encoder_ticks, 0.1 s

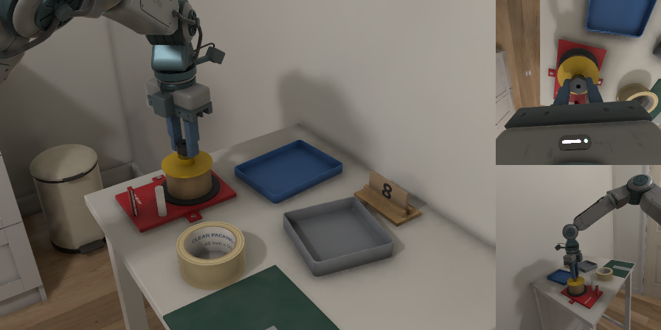R joints 30 43 58 101 -42 60 31, 561 88 961, 0 0 -100, 22 -98 1, 30. Torso joints 518. Base. Camera 159 -698 1457, 48 70 -53, 81 -58 -4
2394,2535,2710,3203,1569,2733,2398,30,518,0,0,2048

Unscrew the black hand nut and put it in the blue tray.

2428,2582,2778,3199,1512,2774,2126,20,519,0,0,2048
